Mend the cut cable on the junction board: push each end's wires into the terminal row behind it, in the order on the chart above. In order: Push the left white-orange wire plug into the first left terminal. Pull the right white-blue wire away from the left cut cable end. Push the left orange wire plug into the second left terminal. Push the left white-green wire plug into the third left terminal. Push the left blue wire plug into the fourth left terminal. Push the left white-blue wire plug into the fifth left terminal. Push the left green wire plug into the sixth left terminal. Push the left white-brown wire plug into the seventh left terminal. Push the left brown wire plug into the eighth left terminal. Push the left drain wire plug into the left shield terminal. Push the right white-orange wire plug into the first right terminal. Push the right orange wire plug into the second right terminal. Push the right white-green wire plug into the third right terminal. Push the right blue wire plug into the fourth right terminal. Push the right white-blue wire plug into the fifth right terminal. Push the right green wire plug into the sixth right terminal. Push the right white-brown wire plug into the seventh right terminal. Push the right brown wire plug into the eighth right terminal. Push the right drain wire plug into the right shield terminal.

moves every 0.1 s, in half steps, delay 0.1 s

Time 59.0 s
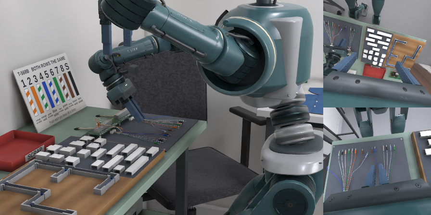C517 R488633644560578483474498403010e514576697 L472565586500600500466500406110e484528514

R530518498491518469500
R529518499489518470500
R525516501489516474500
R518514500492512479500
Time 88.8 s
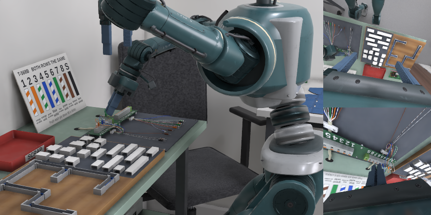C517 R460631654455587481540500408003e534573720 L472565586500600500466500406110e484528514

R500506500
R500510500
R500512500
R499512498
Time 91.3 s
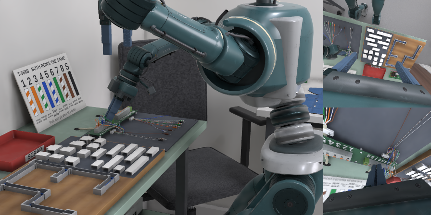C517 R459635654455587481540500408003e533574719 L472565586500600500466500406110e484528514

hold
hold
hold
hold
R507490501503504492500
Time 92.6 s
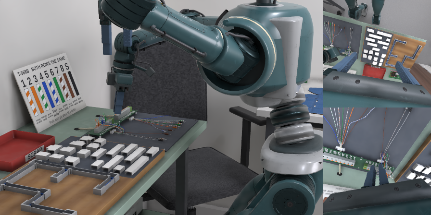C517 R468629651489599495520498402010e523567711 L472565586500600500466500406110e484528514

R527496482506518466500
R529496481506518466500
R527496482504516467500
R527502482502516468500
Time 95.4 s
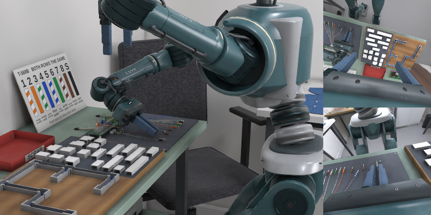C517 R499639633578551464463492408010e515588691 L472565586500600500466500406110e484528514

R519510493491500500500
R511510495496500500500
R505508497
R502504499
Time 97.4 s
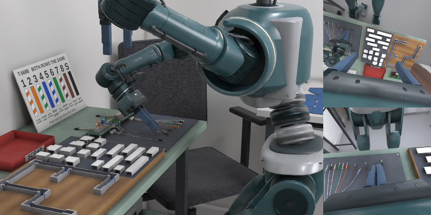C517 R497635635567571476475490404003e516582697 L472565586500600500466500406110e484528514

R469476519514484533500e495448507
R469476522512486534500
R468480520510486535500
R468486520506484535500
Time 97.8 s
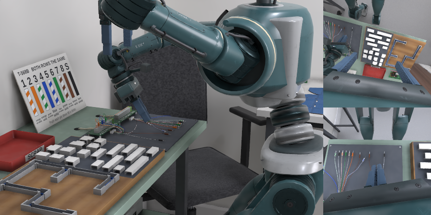C517 R491630640549586489488494401003e515572699 L472565586500600500466500406110e484528514

R468492520503484534500
R468494520502484535500
R468496520500484536500
R466496521500482536500
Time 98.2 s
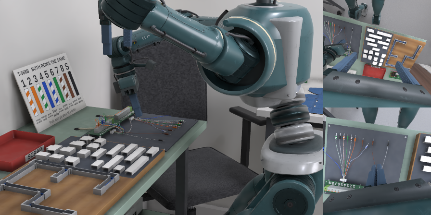C517 R484628644527596496501495400003e517566702 L472565586500600500466500406110e484528514

R466496521499482534500
R466496521499484534500
R466496521500484536500
R464498522500484536500
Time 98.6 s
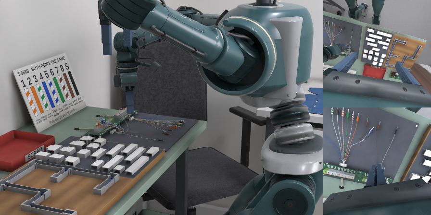C517 R477627648502600496515496401003e521564708 L472565586500600500466500406110e484528514

R466500521498482537500
R464504522495482536500
R463508520494484534500
R463512520492484533500
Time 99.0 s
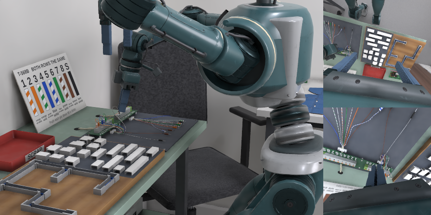C517 R469628652477597493528499404003e526564714 L472565586500600500466500406110e484528514

R465514519489482532500
R469512518491486527500
R475508512493490521500
R484504508495494513500
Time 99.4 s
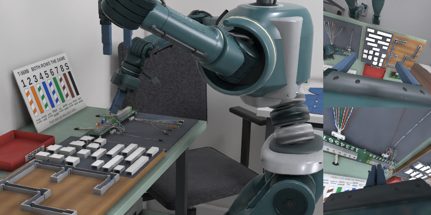C517 R462630656459590483538500407003e533569720 L472565586500600500466500406110e484528514

R493502504498496505500
hold
hold
R500500500
hold
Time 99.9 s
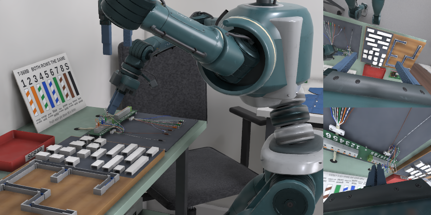C517 R461631657456588481540500408003e535570722 L472565586500600500466500406110e484528514

hold
R500504500
R500508500
R500510500
R500510500
R500512500
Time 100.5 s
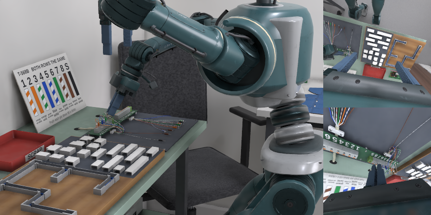C517 R461632657456588481540500408003e535571722 L472565586500600500466500406110e484528514

R500510500
R500508500
R503506501
R503506501500500500500
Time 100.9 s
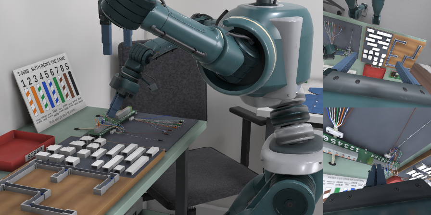C517 R461634657456588481540500408003e535572721 L472565586500600500466500406110e484528514

hold
hold
hold
R500508500
R500512500
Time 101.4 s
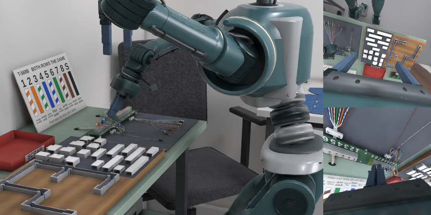C517 R461634657455587480540500408003e535572722 L472565586500600500466500406110e484528514

R500514500
R500514500
R500512500
hold
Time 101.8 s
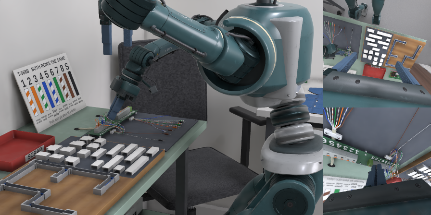C517 R461635657455587480540500408003e535573721 L472565586500600500466500406110e484528514

hold
R501506502
R501502502
R501500502
R500498500
hold
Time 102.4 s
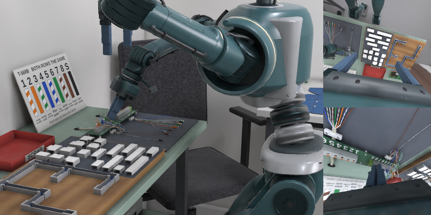C517 R461635657456587480540500408003e535573721 L472565586500600500466500406110e484528514

R500498500500500500510
R500498500500500500507
hold
R500500500
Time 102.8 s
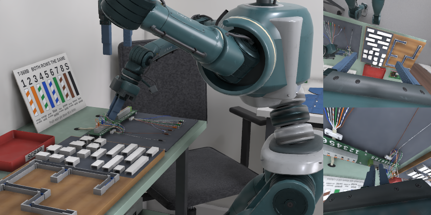C517 R461635657456588481540500408013e535572721 L472565586500600500466500406110e484528514

hold
hold
R505490502503504492500
R511480504505510484500
R516472501508514476500
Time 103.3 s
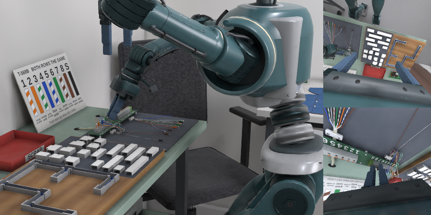C517 R461635657457589482539500408010e535572721 L472565586500600500466500406110e484528514

R521474498509516469500
R526480494508518467500
R530490492507518468500e469476473
R530494489506518466500
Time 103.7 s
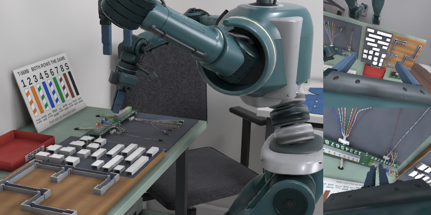C517 R465629657474596491529499404010e529566717 L472565586500600500466500406110e484528514

R530494489506518466500
R530494489506516466500
R530494489506516466500
R530496488506516466500
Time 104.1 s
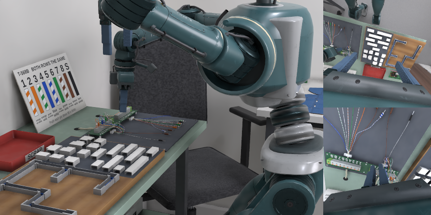C517 R472628655497600497516498401010e523563711 L472565586500600500466500406110e484528514

R528498489504516467500
R529502490503518465500
R531508491501518466500
R530512489498518465500
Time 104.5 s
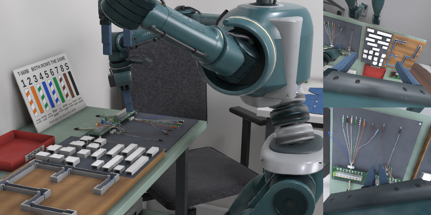C517 R478627653522598500503499400010e519564705 L472565586500600500466500406110e484528514

R529514490495516467500
R528514489495516467500
R529514490495518467500
R529516490497518466500
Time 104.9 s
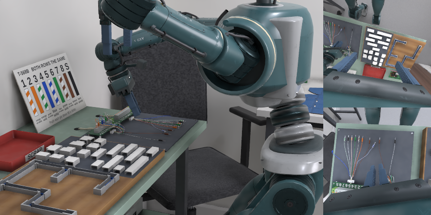C517 R484630651544589494491498400010e516568702 L472565586500600500466500406110e484528514

R527516491497518466500
R529516490495516467500
R529516490493516468500
R527518491493518468500
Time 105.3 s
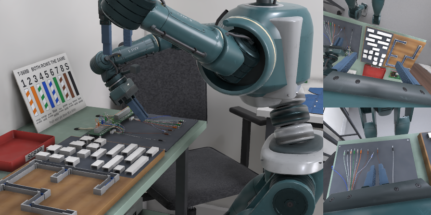C517 R490633648563576484478499403010e515575699 L472565586500600500466500406110e484528514

R525520492491518469500
R522518494491514473500
R515512495493510481500
R509506496497506488500
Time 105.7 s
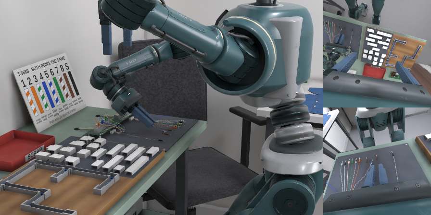C517 R495637647576559472466500406010e516583697 L472565586500600500466500406110e484528514

R504504498
R500502500499500498500
hold
hold
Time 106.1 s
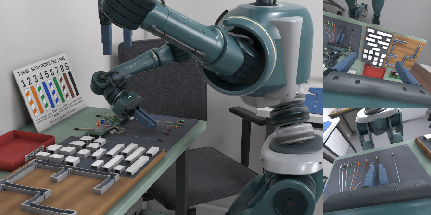C517 R496638646578554469463500407010e517585696 L472565586500600500466500406110e484528514

hold
R513502496499502498500
R524504490497502495500
R533506486496502493500e512506514
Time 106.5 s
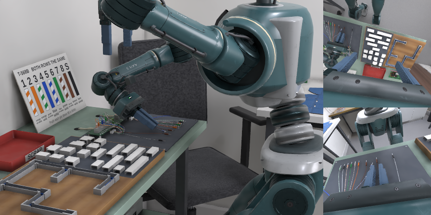C517 R498638646578553468463500407010e517585697 L472565586500600500466500406110e484528514

R533506486496504493500
R530508489499502494500
R522510491498502496500
R513508496
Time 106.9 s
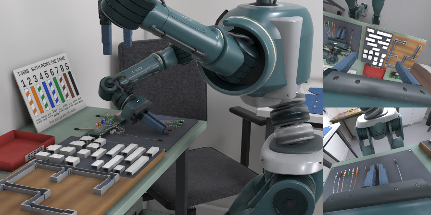C517 R504639643580549467461500408010e519587700 L472565586500600500466500406110e484528514

R505506497499500498500
R502504499
hold
hold
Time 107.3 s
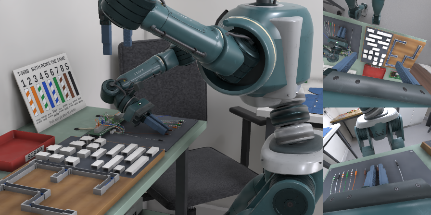C517 R506641643581548466461500408010e520588700 L472565586500600500466500406110e484528514

hold
hold
hold
R500500500500500500489
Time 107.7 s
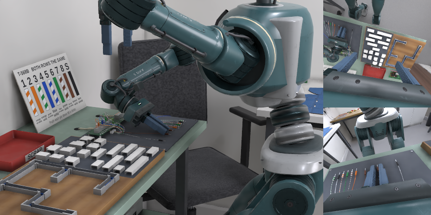C517 R506641643581548466461500408010e520588700 L472565586500600500466500406110e484528514

hold
hold
hold
hold
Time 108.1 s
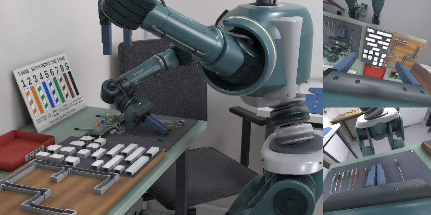C517 R506641643581548466461500408004e520588700 L472565586500600500466500406110e484528514

R496494502504498507500
R492486502505492515500
R485478505507488523500
R479476508509486527500
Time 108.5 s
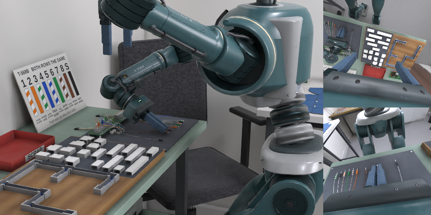C517 R505639643578555470465499406003e520586701 L472565586500600500466500406110e484528514

R474476511511484530500
R472478511509484531500
R472478511506484530500
R470478512507484532500
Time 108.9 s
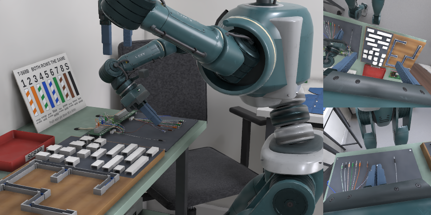C517 R499634645567572482475499403003e518578702 L472565586500600500466500406110e484528514

R470478511507482532500
R470478511507482532500
R469482513505484533500e503464510
R469488513502484532500e507464514
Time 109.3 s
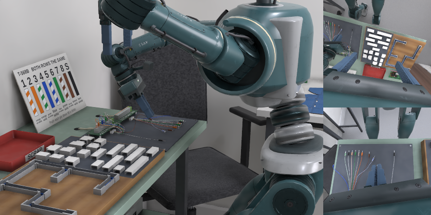C517 R493630647550586493488499401003e518571703 L472565586500600500466500406110e484528514

R469494513501484533500e511476517
R470496512500484531500
R469494513498484532500
R468496511498484532500
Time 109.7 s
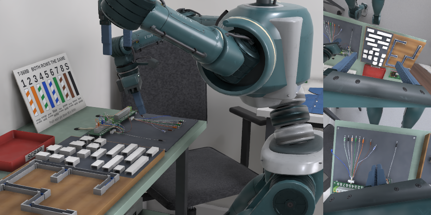C517 R487628650529596498500498400003e520566707 L472565586500600500466500406110e484528514

R466496512499484534500
R467496514499484534500
R467496514497484535500
R467498514496484533500
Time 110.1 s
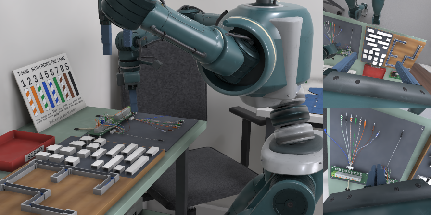C517 R480627653505600498513497401003e523564711 L472565586500600500466500406110e484528514

R466498512498484532500
R466500512498484532500
R465504515495484531500
R465508515493484530500
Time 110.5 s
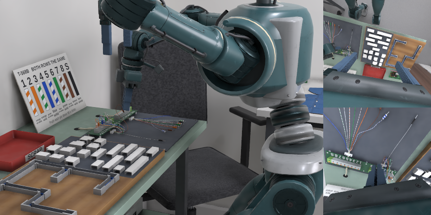C517 R473627655482598495525499403003e528564716 L472565586500600500466500406110e484528514

R463512516491484531500
R464514513489484532500
R469514513491486527500
R474510511493488521500
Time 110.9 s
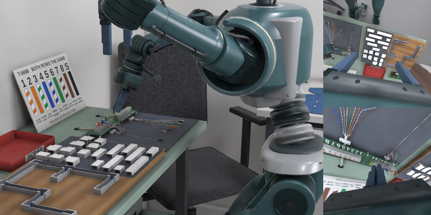C517 R465630658462591485536499407003e534568721 L472565586500600500466500406110e484528514

R483506506495492513500
R493502504
R496500502499500503500
hold
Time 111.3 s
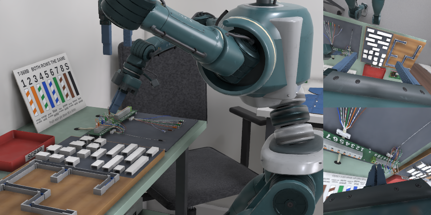C517 R462631659456588480540500408003e538570723 L472565586500600500466500406110e484528514

hold
R500504500
R500508500
R500512500
R500512500
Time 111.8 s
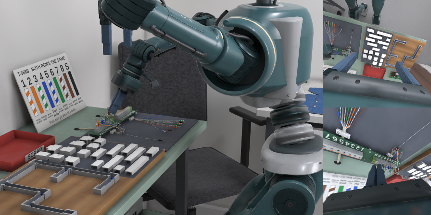C517 R462632659456587480540500408003e538571723 L472565586500600500466500406110e484528514

R500510500
R499508498
R500508500
R500508500
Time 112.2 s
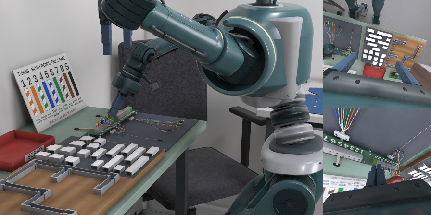C517 R462634659456587480540500408003e538572723 L472565586500600500466500406110e484528514

hold
hold
hold
R500506500
R500512500
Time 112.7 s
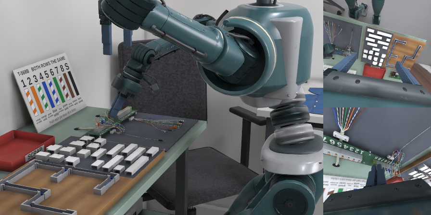C517 R462634659455587480540500408003e538572723 L472565586500600500466500406110e484528514

R500514500
R500514500
R500512500
hold
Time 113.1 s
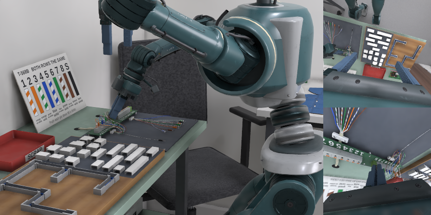C517 R462635659455587480540500408003e538573723 L473565586500600500466500406110e484528514

hold
R500506500
R500502500
R500500500
hold
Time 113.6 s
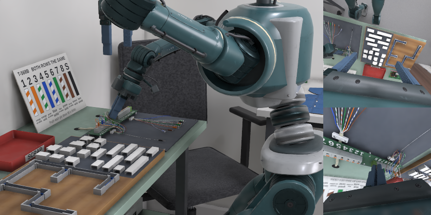C517 R462635659455587480540500408003e538573723 L472565586500600500466500406110e484528514

R500498500
R500498500500500500510
R500498500500500500507
hold
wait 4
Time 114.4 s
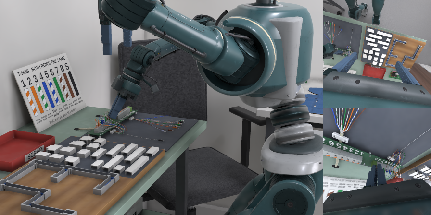C517 R462635659456587480540500408008e538573723 L472565586500600500466500406110e484528514

hold
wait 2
R505490502503504492500
R510480502507508483500
R514474497510514475500
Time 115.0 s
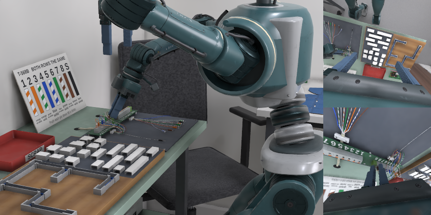C517 R463634660458589482538499408010e537572723 L472565586500600500466500406110e484528514

R521476492509516469500
R522482487508518467500
R524488481507518468500
R526494476506518466500
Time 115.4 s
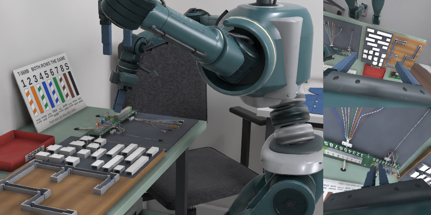C517 R467629658477597492527499404010e530567718 L472565586500600500466500406110e484528514

R527494473506516466500e461482461
R525494474506516466500
R526496476506518466500
R526496476506518466500
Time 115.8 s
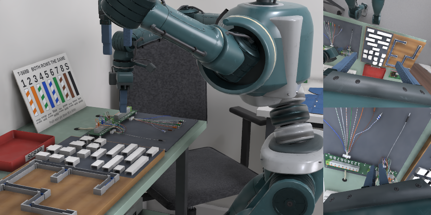C517 R472628653500600498514498401010e522564710 L472565586500600500466500406110e484527514

R525496474506516466500
R523500475503516465500
R525506474498518465500
R525512474497518466500
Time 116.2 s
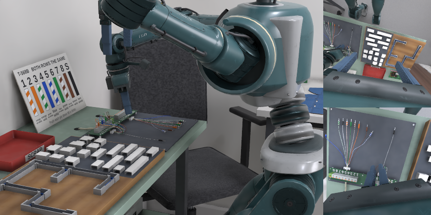C517 R477628648525597499502499400010e516564702 L472565586500600500466500406110e484527514

R523514475497516466500
R523514475498516468500
R523516475496518469500
R524516477495518467500
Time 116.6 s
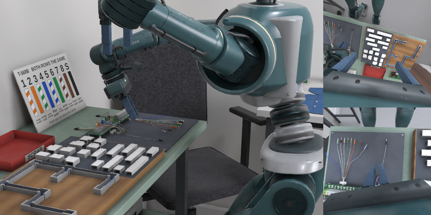C517 R482630642547588493489498401010e513569695 L472565586500600500466500406110e484527514

R524516477494518465500
R523516475494516465500
R522516476495516467500
R522518476493516468500
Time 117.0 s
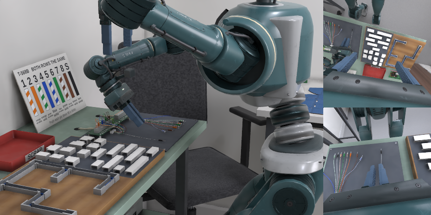C517 R487634637565574483476499403010e511576690 L472565586500600500466500406110e484527514

R521518479491516469500
R518516482492514475500
R514512487493512481500
R507508492497508488500
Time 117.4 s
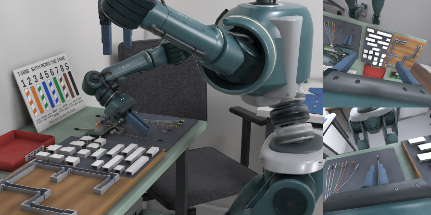C517 R491637633576558472466500406010e511584685 L472565586500600500466500406110e484527514

R503504496
R501502497499500498500
hold
hold
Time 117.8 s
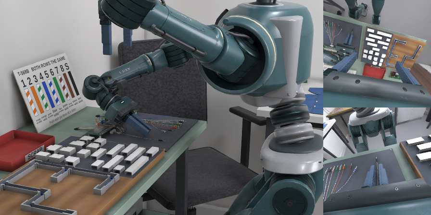C517 R492638632578554469463500407010e512586684 L472565586500600500466500406110e484527514

hold
R512502497499500498500
R525504492497500495500
R536506487496500493500
R537508484496500493500
